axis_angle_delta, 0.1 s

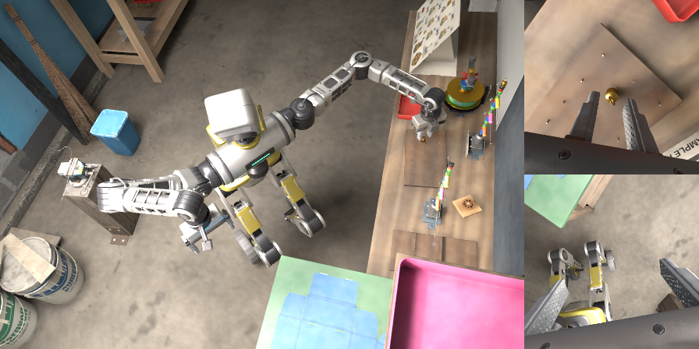R 298 -272 353, 0 0 -100, 0 -100 0, 110. L 295 601 53, 0 0 -100, 30 95 0, 29. Base. Camera 863 -241 1388, -52 16 -84, 55 82 -19

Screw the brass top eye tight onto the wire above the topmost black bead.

right position: 0.0 0.0 0.0
left position: 0.0 0.0 -1.8; rotation: -0.02 0.00 1.00 0.8
base: 0.0 0.0 0.0
